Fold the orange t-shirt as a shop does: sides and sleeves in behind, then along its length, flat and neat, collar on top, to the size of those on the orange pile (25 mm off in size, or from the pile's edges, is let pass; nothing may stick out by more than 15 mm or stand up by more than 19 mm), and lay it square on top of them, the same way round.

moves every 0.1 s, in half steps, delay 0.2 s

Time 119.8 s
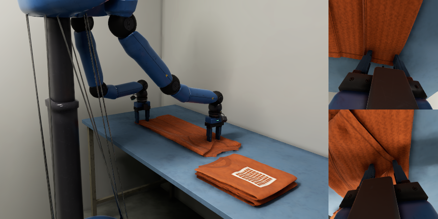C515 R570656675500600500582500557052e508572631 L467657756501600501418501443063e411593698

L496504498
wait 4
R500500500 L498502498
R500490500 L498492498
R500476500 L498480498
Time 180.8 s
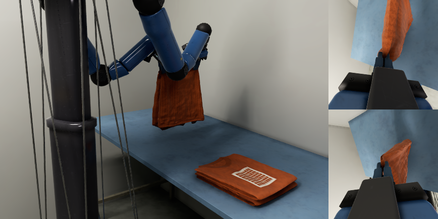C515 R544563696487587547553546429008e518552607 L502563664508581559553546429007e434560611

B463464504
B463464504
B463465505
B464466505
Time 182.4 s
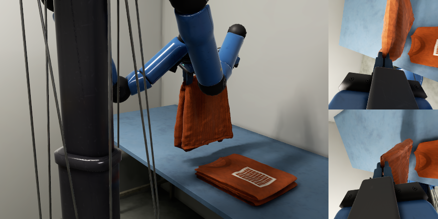C515 R568563627485587547556546432008e545552538 L528563593506581559557546432007e461560539

B488489502
B491491501
B494494500
B497496500
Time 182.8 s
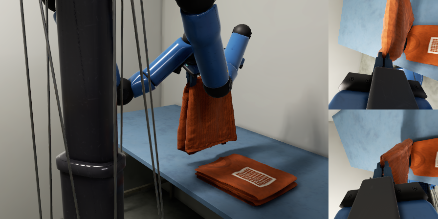C515 R571563620484587546557546432008e548552532 L530563586505581559557546432007e464560532

hold
hold
hold
hold
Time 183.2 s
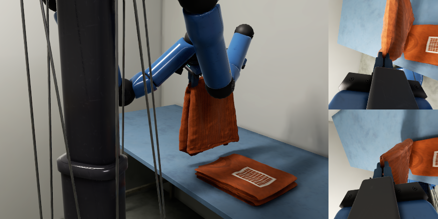C515 R572563619484587546557546432008e549552531 L531563585505581559557546432007e465560531

hold
hold
hold
hold
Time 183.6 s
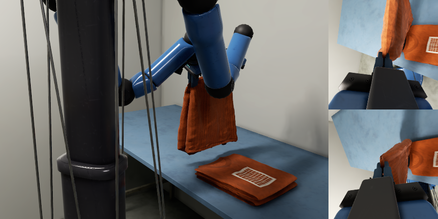C515 R571563619485587546557546432008e549552531 L531563585505581559557546432007e464560531

hold
hold
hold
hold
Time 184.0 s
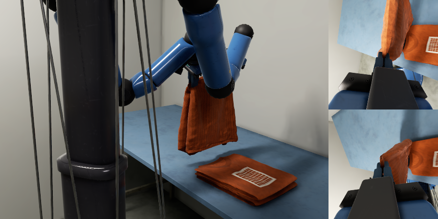C515 R572563619485587546557546432008e549552531 L531563585505581559557546432007e465560531

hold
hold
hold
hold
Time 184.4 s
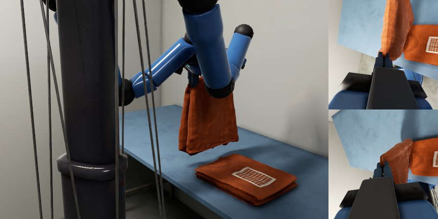C515 R571563619485587546557546432008e549552531 L531563585505581559557546432007e465560531

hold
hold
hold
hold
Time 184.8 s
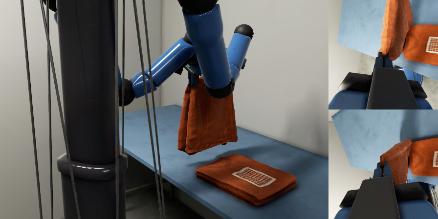C515 R571563619485587546557546432008e549552531 L531563585505581559557546432007e465560531

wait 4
R498498500 L498498500 B500499500
R496498502 L496498502 B499498500
R496500504 L494500504 B498497500
R496500506 L494500506 B497496500
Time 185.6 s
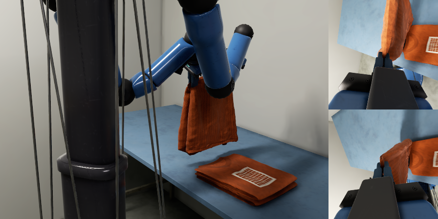C515 R571563619485587546557546432008e549552531 L531563585505581559557546432007e465560531

R494498506 L494498506 B497495500
R492496508 L492498506 B497495500
R491498510 L490498508 B497494500
R489500513 L489498513 B496493500
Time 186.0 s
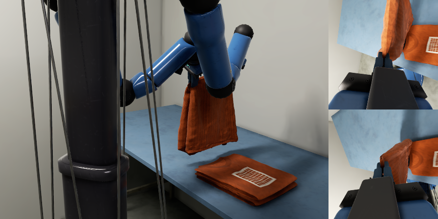C515 R571563619485587546557546432008e550552530 L531563585505581559557546432007e465561529

R489500515 L487500515 B495492500
R487498515 L487500515 B495491500
R487498515 L485496515 B495490501
R487498517 L485496515 B494489501
